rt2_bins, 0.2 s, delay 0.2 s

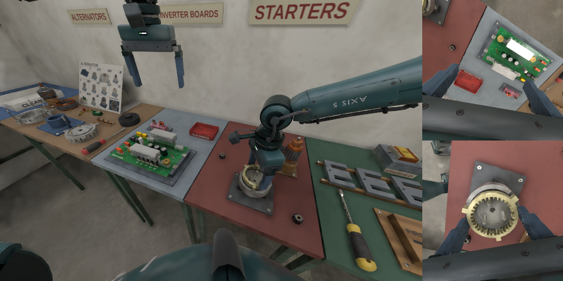R 398 -113 109, -1 -1 -100, 98 20 -1, 83. L 498 179 343, 0 0 -100, 0 100 0, 110. Base. Camera 115 7 463, 77 6 -63, 8 -100 0

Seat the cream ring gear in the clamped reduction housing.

0 128 128 127 128 128 128 72 128 128 128 128 128 128 0 128 128 128
